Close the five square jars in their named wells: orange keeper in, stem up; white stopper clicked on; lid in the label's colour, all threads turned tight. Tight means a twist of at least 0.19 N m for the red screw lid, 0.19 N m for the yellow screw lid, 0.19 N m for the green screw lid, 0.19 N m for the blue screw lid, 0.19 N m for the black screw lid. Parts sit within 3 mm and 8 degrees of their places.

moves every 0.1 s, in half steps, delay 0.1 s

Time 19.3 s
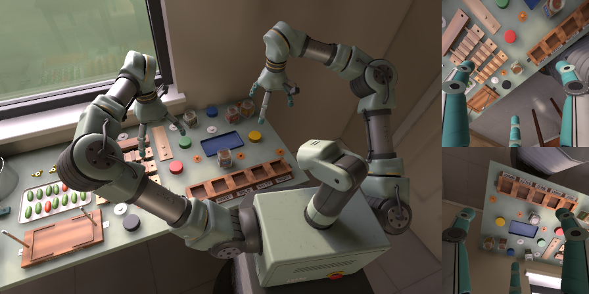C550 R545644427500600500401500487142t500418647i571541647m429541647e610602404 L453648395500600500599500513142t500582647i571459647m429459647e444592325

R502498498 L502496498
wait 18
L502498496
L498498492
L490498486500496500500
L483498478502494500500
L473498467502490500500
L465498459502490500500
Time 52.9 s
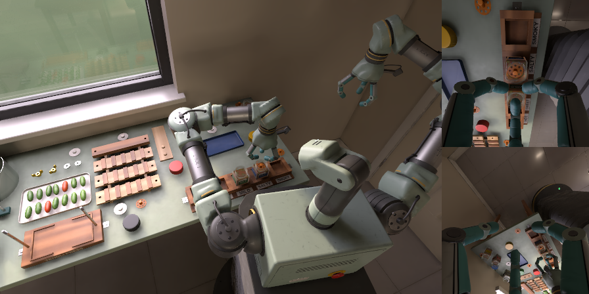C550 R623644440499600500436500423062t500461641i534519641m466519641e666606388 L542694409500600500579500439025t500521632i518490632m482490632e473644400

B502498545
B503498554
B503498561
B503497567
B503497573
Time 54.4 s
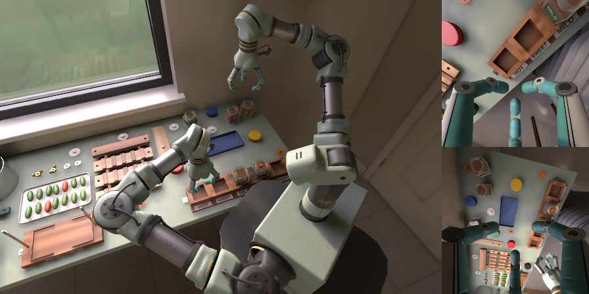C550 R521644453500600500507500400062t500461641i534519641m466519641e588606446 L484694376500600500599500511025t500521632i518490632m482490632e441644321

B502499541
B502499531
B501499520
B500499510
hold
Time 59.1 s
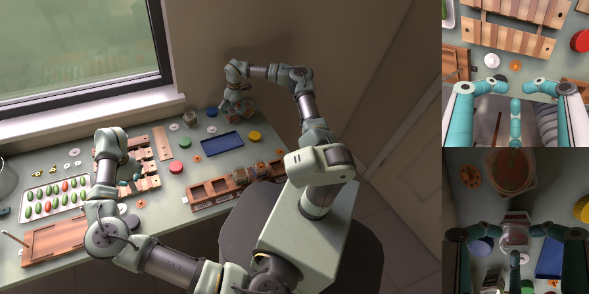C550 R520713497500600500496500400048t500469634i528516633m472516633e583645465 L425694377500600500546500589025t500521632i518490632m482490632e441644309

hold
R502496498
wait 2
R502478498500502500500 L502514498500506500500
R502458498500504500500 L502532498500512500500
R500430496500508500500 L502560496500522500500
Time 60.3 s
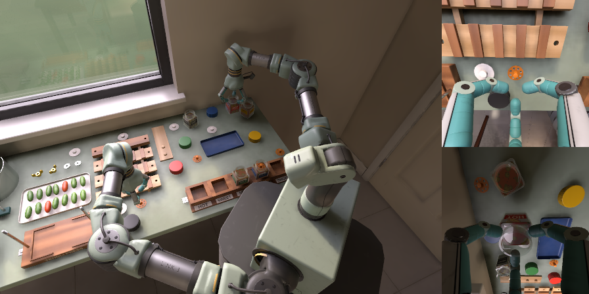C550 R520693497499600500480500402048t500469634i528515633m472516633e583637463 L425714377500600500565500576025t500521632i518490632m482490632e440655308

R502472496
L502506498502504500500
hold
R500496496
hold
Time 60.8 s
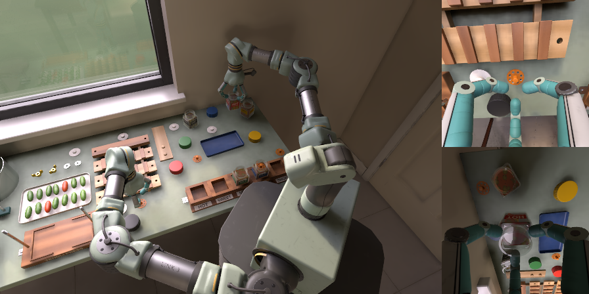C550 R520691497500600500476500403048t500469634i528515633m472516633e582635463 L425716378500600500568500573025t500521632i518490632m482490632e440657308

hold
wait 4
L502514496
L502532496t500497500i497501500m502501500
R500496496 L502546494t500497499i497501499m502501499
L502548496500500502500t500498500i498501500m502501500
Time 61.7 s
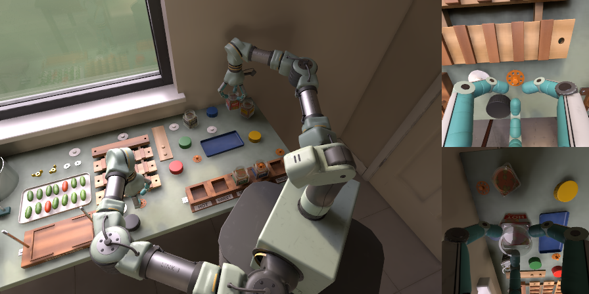C550 R520691497499600500476500403048t500469634i528515633m472516633e582635463 L425720377500600500568500573024t500520632i517490632m483490632e440660308

Rt500514493i479491488m519490489 L502540496t500498499i498501499m502501499
L502528498t500498501i498501501m502501501
L502514498500500500500t500496501i496502501m503502501
L502506498t500496501m503502501
Lt500496500i496502500m504502500
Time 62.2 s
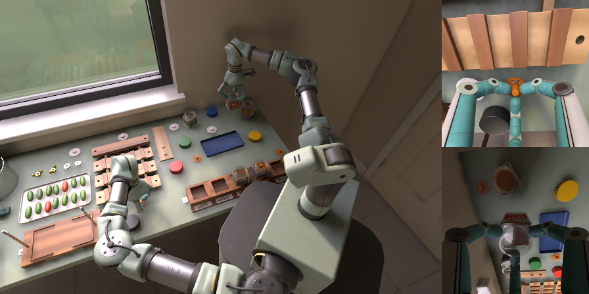C550 R520691497500600500476500403048t500469634i528516633m472516633e582635463 L425727377500600500568500574016t500516633i514492633m486492633e440663308

Lt500495500i495503500m505502500
L500498496t500495500i495503500m505502500
Lt500500499i499501499m501500499
Lt500498497i496502496m504502496
R500494492 L500496496t500496495i493504493m507504493
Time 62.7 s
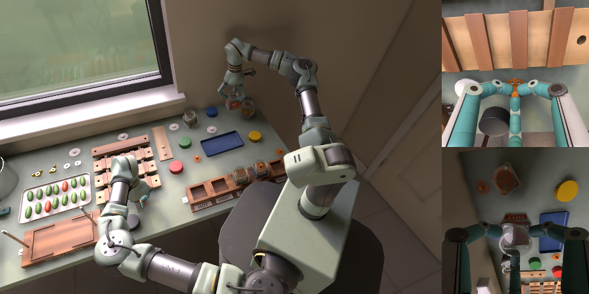C550 R520691497499600500476500403048t500469634i528516633m472516633e582635463 L425727377500600500568500573009t500512633i511494634m489493633e440664308

R495496478500494500500 L502482498500498500500t500494496i491505493m509505494e502498508
R489496458500484500500e496494498 L502462498500496500500m508505495e502488506
R480498429500472500500e498492498 L502440498500490500500
R472498407500464500500 L502424496500482500500
R467500393500458500500 L500424496500474500500
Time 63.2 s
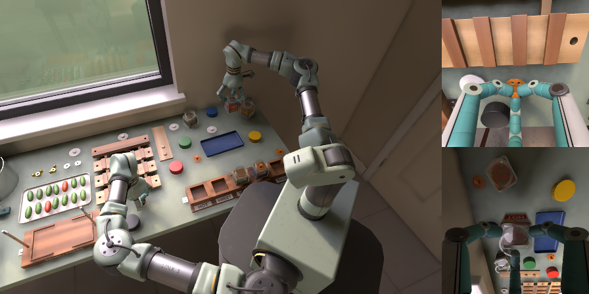C550 R517691490500600500487500401048t500469634i528516633m472516633e583634463 L426721377500600500565500576007t500511632i510494632m490494632e440659308

R465502391500456500500 L502432496500468500500
R465504389500454500500 L500446498500470500500
R465504389498456500500i480490489m520491489 L502460498500474500500
R465502389498456500500 L502476498
R465502389498456500500
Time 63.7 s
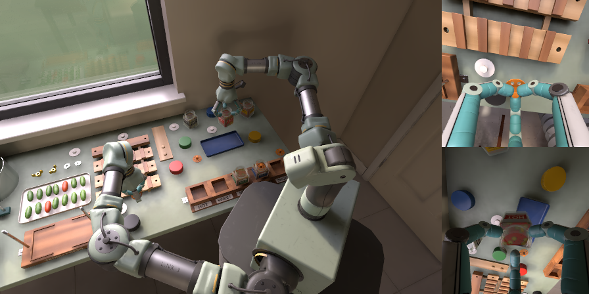C550 R509693466500600500520500402048t500469634i528516633m472516633e579634463 L425709377500600500548500588007t500511632i510494632m490494632e440653308

R465502389500454500500
R465502389500454502500
R465502389500456500500e438486488
R465502389500456500500e430484484
R465502389500456500500e426486482
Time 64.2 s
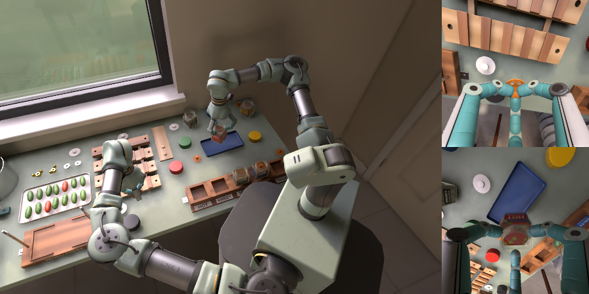C550 R501694443500600500552500414048t500469634i529516633m472516633e568631461 L426708377500600499547501588007t500511632i510494632m490494632e440653308

R465504389498454500500e424490480
R465504389498456500500
R465504389498456500500
R465502389500456502500
R465502391500454502500i479491488
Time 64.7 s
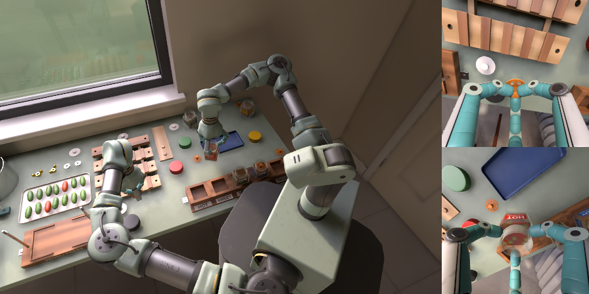C550 R492696416500600500579499439048t500469634i529516633m472516633e551629455 L425708377500600499547501588007t500511632i510494632m490494632e440653308

R465502391500454502500
R465502391500456500500
R467504391500456500500
R469506395498458500500
R476516419498466500500
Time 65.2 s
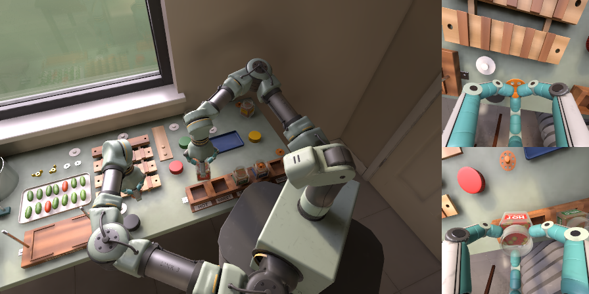C550 R485698395500600500594500466048t500469634i528516633m472516633e531628444 L425708377500600499547501588007t500511632i510494632m490494632e440653308

R485526448500476500500
R493522474
R498510490500494502500
hold
hold
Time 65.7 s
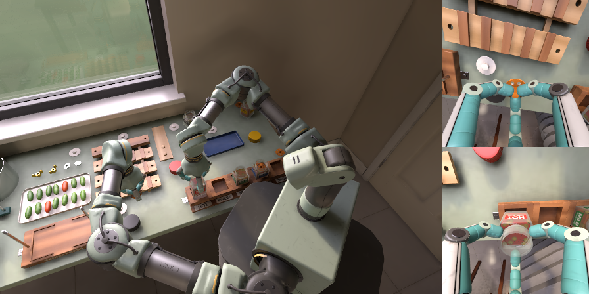C550 R482702386500600500598500480048t500469634i528516633m472516633e525630440 L425708377500600500547500588007t500511632i510494632m490494632e440653308

hold
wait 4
R504496500
hold
hold
R502496500 L504496500
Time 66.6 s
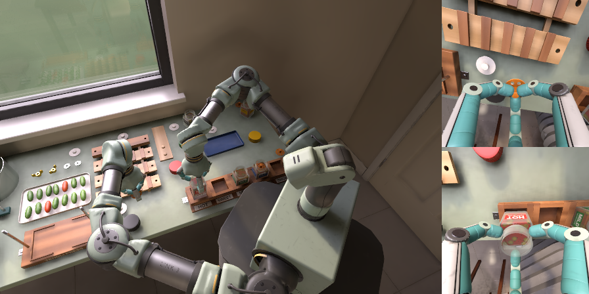C550 R482702386500600500598500480048t500469634i528516633m472516633e526630440 L425708377500600500547500588007t500511632i510494632m490494632e440653308

hold
hold
R502510500
R502524500 L502498498i492504495m507505494
R502536500
R502536498
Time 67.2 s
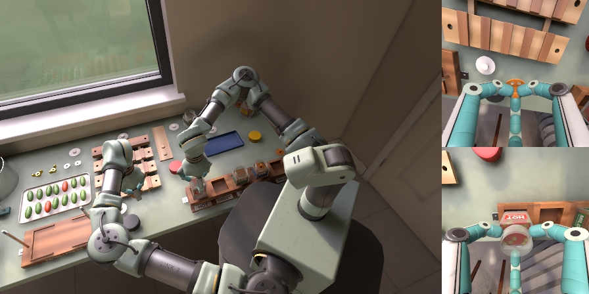C550 R482705387500600500598500480048t500469634i528516633m472516633e525632441 L426708377500600500547500588007t500511632i510494632m490494632e440653308

R502532498
R502526498
hold
R504506498
hold
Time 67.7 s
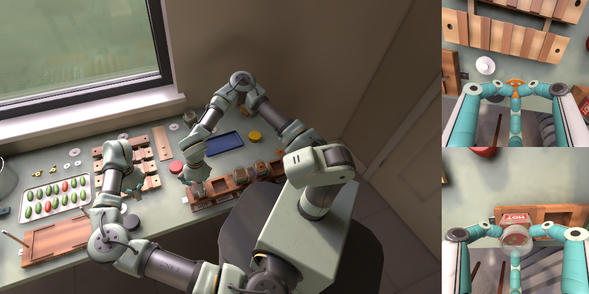C550 R482711387500600499598500480048t500470634i528516633m472516633e524636441 L426708377500600500547500588007t500511632i510494632m490495631e440653308

hold
Ri478491488
Rt500510495i483493491m516493492
R502496498t500503499i494497498m506497498
R502494498t500499501i501500501m500500501
R502490500t500498502i502501503m498501503
R500482500500502500500t500496505i503502505m497502505
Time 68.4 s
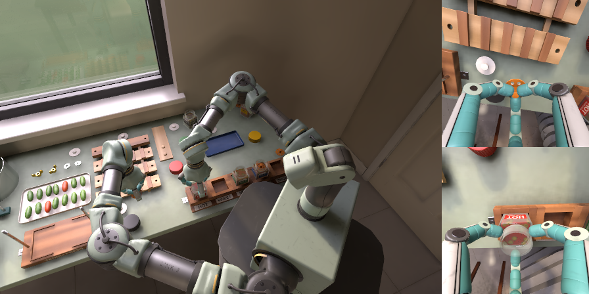C550 R482711386500600500598500480050t500468635i530517635m471517635e524636441 L426708377500600500547500588007t500511632i510494632m490495631e440653308

R500468500t500496505i504503506m496503506
R504454502500506500500t500495505i503502505m496502505
R514444516500512500500t500496503
R523440535500522500500t500498501i501501502 L506496498
R537456555500532500500t500499500m499500501e559474534 L524492503500506500500
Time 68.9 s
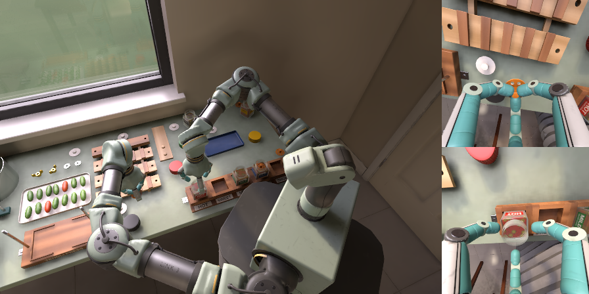C550 R484702389500600499596500473061t500462641i534519641m467520641e528630443 L426708377500600500547500588007t500511632i510494632m490495631e440653308

R546472569500538500500 L546486505500512500500
R550486577500542500500t500498501 L580480512500524500500
R552490579500542498500 L610472517500532500500
R552490581500542498500 L633468521500540500500
R552490581500542498500 L643464522500544500500e515484538
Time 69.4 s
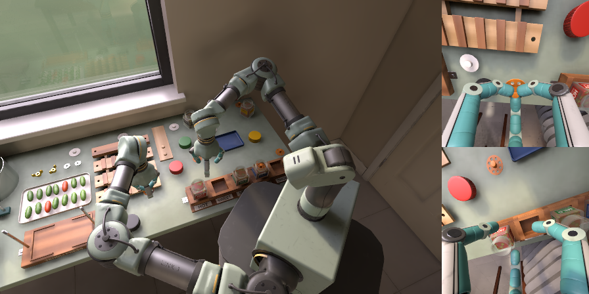C550 R494698406500600499584500446063t500461642i534520642m466520642e545629453 L443704380500600500562500579007t500511632i510494632m490495631e441650310

R550492579500542500500 L649464522500546500500e519488547
R550492579502542500500 L649464522500546498500
R550490579502542500500 L644466520500544498500
R550490579502542500500 L632470517500540498500
R550492577500542498500 L602488513500532500500
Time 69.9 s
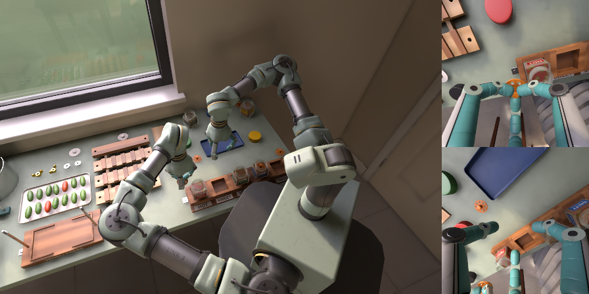C550 R505696424500600499562500422063t500461642i534520642m466520642e565631460 L475697385500600500585500553007t500511632i510494632m490495631e446646322

R548494573502540498500 L566508508500522500500
R537508557502534498500 L532516501500512498500
R523518537502524500500
R512518516
hold
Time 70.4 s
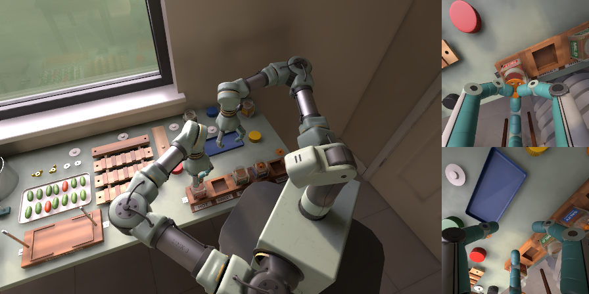C550 R512699436500600500543500410063t500461642i534520642m466520642e577635463 L483699387500600500590500545007t500511632i510494632m490495631e448647326

R502502498500502500500
hold
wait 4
R500496496
L500498496
hold
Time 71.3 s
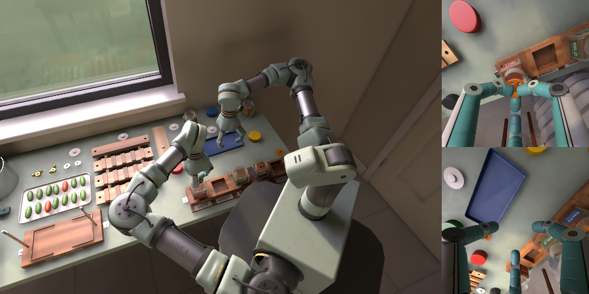C550 R512699436500600500542500409063t500461642i534520642m466520642e577635463 L483699387500600500590500545007t500511632i510494632m490495631e448647326

R500496496
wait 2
L500510496
L500522494
L500532494
L500532496
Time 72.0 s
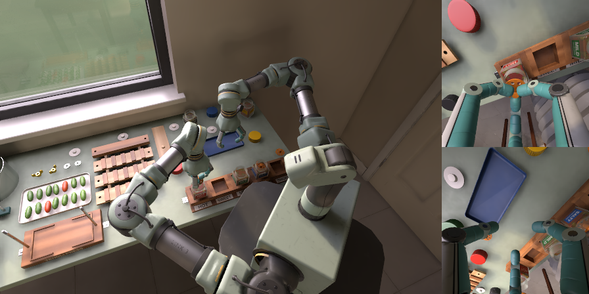C550 R512699436500600500542500409063t500461642i534520642m466520642e577635463 L483701386500600500590500544007t500511632i510494632m490495631e448649326

L500530498
L500524498
hold
L500504496
hold
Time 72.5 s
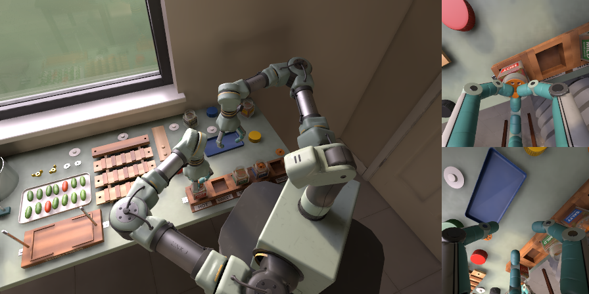C550 R512699436500600500542500409063t500461642i534520642m466520642e577635463 L483707386500600500590500545007t500511632i510494632m490495631e447653326

hold
hold
R508498514500508500500 Lt500497499i496502498m504503498
R515496534500516500500 L500494498t500499500i499500500m501500500
R524496559500528500500 Lt500502500i501499500m499499500
R532496577500536500500 L502494498t500503499i502499499m498499499
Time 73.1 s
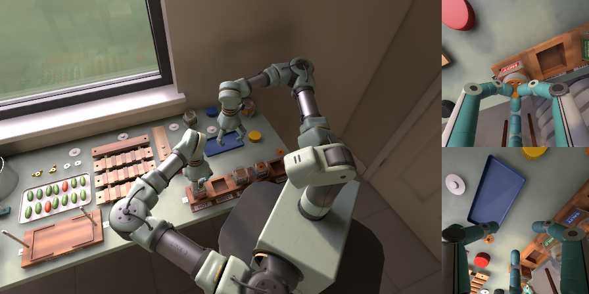C550 R514699441500600499535499406063t500461642i534520642m466520642e581636463 L483707386500600500590500545009t500512632i511494633m489494632e447652326

R536496589502542500500 L502494498t500504499i503498499m497498499
R538496593502542500500e550508499 L502490498500502502500i503498500m497498500
R538496593502544500500 L500472496500510502500t500502500i503498500
R538496593500544500500 L500454496500520500500t500502501e504472502
R538496593500544500500 L500444496502532500500m499499501
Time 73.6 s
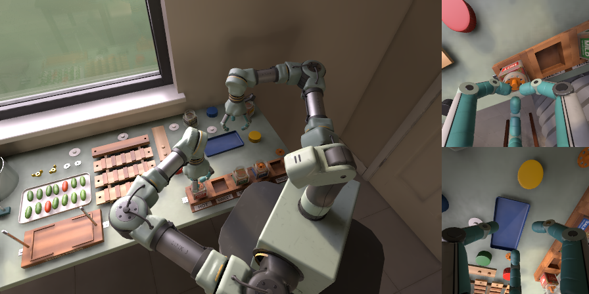C550 R522699461500600499503499400063t500461642i534520642m466520642e592639463 L483703386500600500592501540017t500517632i514492632m486492632e448649326

R538496593502544500500 L500448498502540500500t500504501i503498501m497498501
R538496593502544498500 L500460498500544500500
R538496593502544498500 L500472498500544500500
R538496593500542500500 L502484496500540500500
R538496591502542500500 L502490496500534500500i501500500
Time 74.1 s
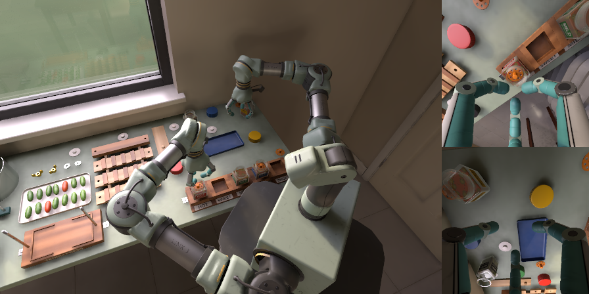C550 R530699483500600499470499405063t500461642i534520642m466520642e598642463 L483695386500600501600500510024t500520633i517490633m483490633e448642325

R538496591502544500500 L502494496500522500500
R538496593502544500500
R538496593500544500500 L500496498
R536498587500542500500
R528510567502534498500
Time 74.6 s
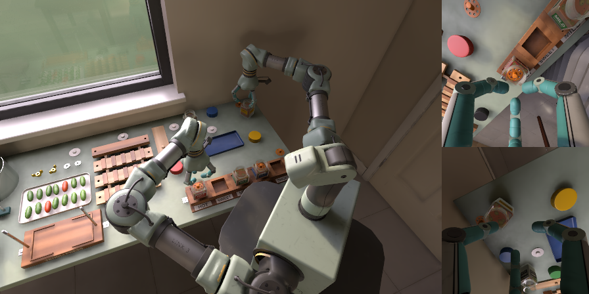C550 R538699503499600499440499420063t500461642i534520642m466520642e596643464 L483695386500600500600500500025t500521633i518490633m483490633e448641325

R517520542502524500500
R508518518
R504508506
hold
hold
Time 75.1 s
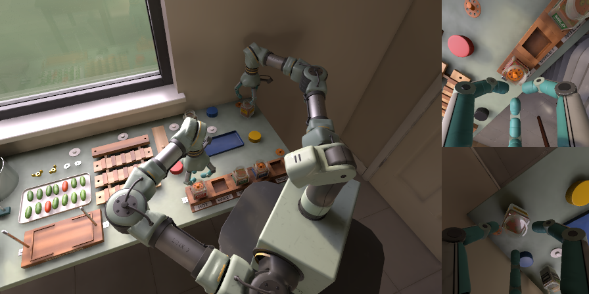C550 R540702509499600499432499426063t500461642i534520642m466520642e595644464 L483695386500600500600500500025t500521633i518490633m483490633e448641325

hold
R500514496502500498500
R502530496t500502498i497498495m503498495
R502544494t500505493i496498494m504498494
R502546496i496498494m504498494
R500540496i496498495m504498495
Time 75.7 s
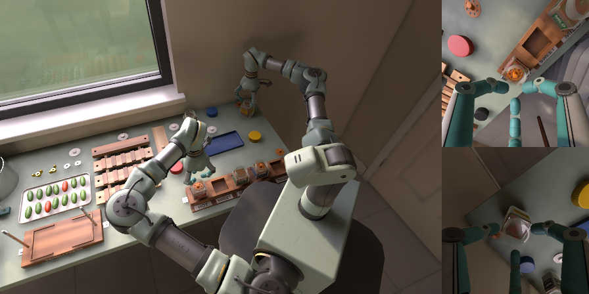C550 R540709509500600500432500426054t500465636i530518636m470517636e595647464 L483695386500600500600500500025t500521633i518490633m483490633e448641325

R500530496i496497496m504498496
Rt500501499i496497497m504498497
R502504496t500502499i496498499m504498499
Rt500503498i501501500m499500500
R502498498t500504498
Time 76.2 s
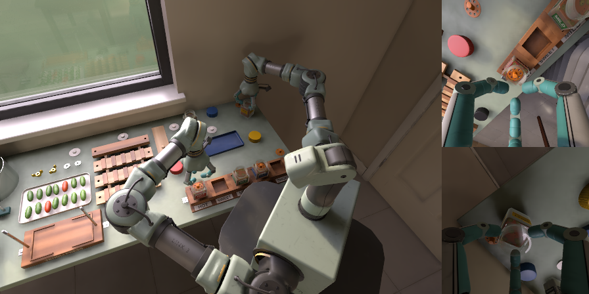C550 R540713509500600500432500426047t500467634i527515633m473515633e595649465 L483695386500600500600500500025t500521633i518490633m483490633e448641325

Rt500504500i493496497m507496497
Rt500510498i485491492m515492492
Rt500514495i480488488m521488487
R500492496500502500500i480489488m520488488 L498498496
R502476498500510500500 L484502494500494500500
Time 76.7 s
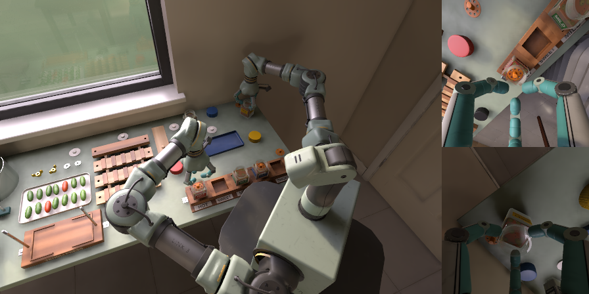C550 R540713509500600500432500427046t500467635i525514632m473515632e595649465 L482695386500600500600500500025t500521633i518490633m483490633e448641325

R502454496500520500500t500515493i482491490 L462506489500488500500
R500436496500536500500i483492491m518490490e490474498 L430514482500478500500
R498430494500550500500e490470496 L405520477500472500500
R500442496500558500500 L383526473500464500500
R500456496500562500500 L371528471500460500500
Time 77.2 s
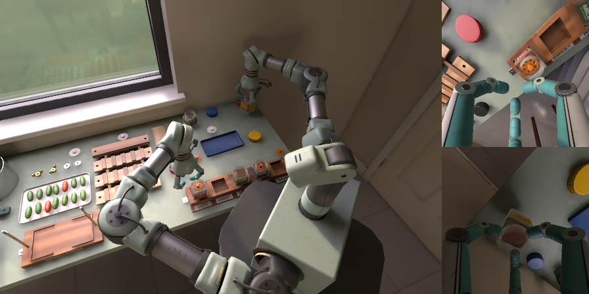C550 R540703509500600500415500448045t500467636i525514631m474514632e595644464 L467698383500600500599500516025t500521633i518490633m483490633e444643317

R502468498500562500500 L363528468500458500500e477526451
R502472498500562500500 L361528468500458502500e481528457
R502474498500562500500 L361530468500456502500
R500474496500558500500 L363530468500456502500
R500480496500546500500 L361530468500456502500
